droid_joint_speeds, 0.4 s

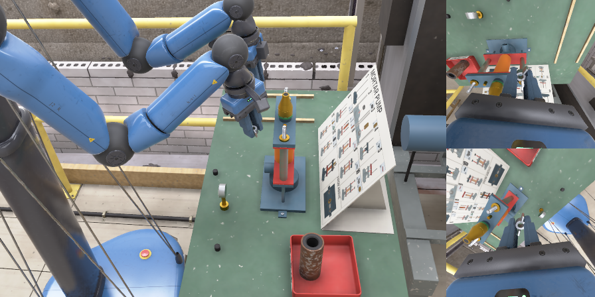R joints -19 20 106 0 -115 -112, 532 -63 329, 18 6 -98, -74 -65 -18, 18. L joints -10 20 105 0 -115 -10, 551 134 324, 17 -3 -98, 33 94 3, 18. Torso joints 818. Base. Camera 521 -893 1048, -6 73 -68, 100 1 -8

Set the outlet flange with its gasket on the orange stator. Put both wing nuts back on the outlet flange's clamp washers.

[-0.03, 0.58, -0.93, 0.00, -0.02, -0.33, 0.89, 0.02, 0.50, -0.76, 0.00, -0.02, 0.20, 0.90, 0.000, 0.000, 0.000, 0.000]
